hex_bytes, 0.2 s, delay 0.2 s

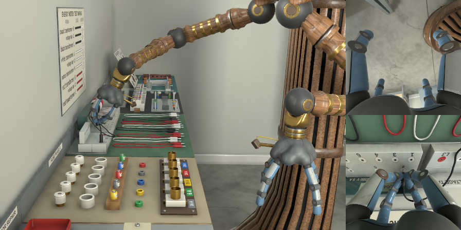R -329 499 1774, -46 89 -5, -59 -35 -73, 9, tips 0 -14 176, 13 0 176, 2 15 176, -15 -2 176. L 363 525 1113, 0 100 0, -47 0 88, 195, tips 0 110 179, 110 0 179, 0 -110 179, -110 0 179. Base. Camera 576, 1 25 97, 100 -3 0

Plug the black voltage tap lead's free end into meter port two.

8007FA81F800800800FFF800800800800800800800800800800800800800800800800800800000800800800800800800800800800800800800800800800
